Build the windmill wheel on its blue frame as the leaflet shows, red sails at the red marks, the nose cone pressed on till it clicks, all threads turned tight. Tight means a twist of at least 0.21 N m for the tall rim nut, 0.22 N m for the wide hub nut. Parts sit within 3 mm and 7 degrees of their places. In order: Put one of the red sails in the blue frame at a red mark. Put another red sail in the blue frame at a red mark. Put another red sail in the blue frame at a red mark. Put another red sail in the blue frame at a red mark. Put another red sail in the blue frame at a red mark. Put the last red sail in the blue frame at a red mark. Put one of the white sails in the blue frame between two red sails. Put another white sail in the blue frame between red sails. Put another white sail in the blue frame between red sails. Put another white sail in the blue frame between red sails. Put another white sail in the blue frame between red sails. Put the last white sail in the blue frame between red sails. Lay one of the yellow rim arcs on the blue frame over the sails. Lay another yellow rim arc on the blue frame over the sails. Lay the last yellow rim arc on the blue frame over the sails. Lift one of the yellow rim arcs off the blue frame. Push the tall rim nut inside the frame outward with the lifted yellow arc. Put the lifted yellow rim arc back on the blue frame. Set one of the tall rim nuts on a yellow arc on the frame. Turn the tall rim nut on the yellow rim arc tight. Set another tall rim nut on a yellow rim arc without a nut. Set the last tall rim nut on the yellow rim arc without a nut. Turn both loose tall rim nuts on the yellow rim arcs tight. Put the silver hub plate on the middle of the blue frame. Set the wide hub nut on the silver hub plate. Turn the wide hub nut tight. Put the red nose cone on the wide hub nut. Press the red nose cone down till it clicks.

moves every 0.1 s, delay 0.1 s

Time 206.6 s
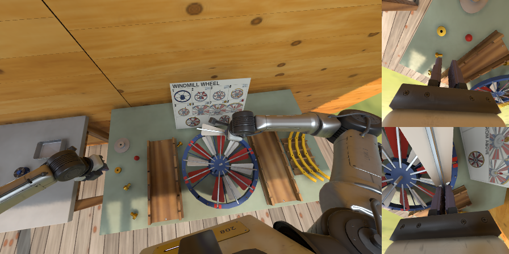C569 R543652296500599512495488599006e624598286 L404654257500600500579500562018e360570199 E485569

R455504472494445499500e462509526
R458504472494446498500e457509525
R461504474495450497500e455507524
R470503480496461497500
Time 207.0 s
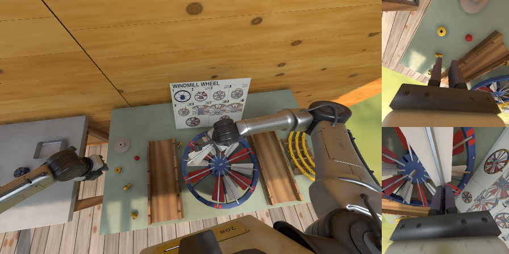C569 R526653284498600502428497569006e607601297 L404654257500600500579500562018e360570199 E485569

R480502487498474498500
R492501493499488499500
R498500498
hold
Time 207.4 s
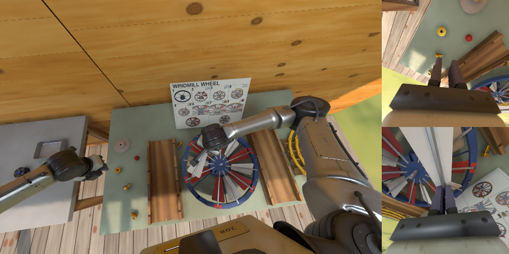C569 R521654281500600500413500550006e600602300 L404654257500600500579500562018e360570199 E485569

hold
B499501499
B490502492
B475503480
B460504468
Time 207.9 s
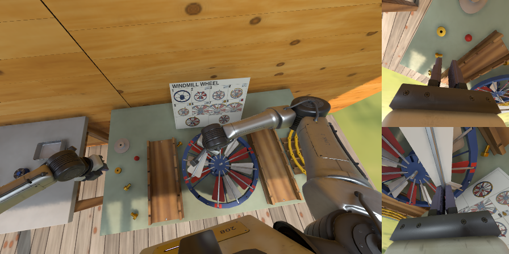C569 R520654282500600500414500550006e600602299 L403654258500600500579500562018e360571199 E485569

R502501495499499500500 B452505462
B454504464
R498500501500500500500 B466502474
R499499503 B484500487
